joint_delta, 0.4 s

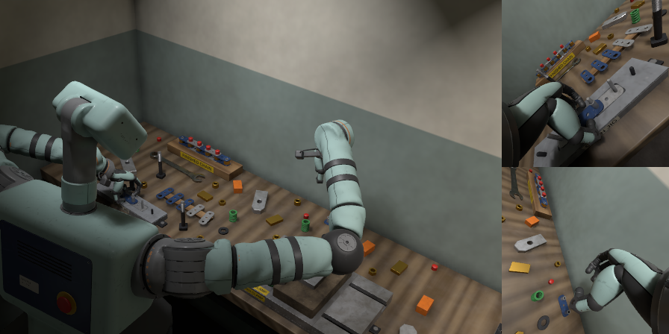R joints 72 71 -32 89 109 -91 34, 609 -305 175, 0 0 -100, 91 41 0, 19, tips 14 17 91, 14 61 92, 5 37 62. L joints 60 85 -58 139 68 -65 86, 435 198 18, -3 -13 -99, -97 26 0, 16, tips 14 -20 91, 15 -58 91, 5 -38 55. Torso joints 178. Base. Camera -497 -643 942, 75 37 -55, 46 -89 4

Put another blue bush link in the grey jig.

R480483486422404549528503t500498500i500502500m500500499 L594559543498689497392501t500500500i500499500m500501504 B500500500
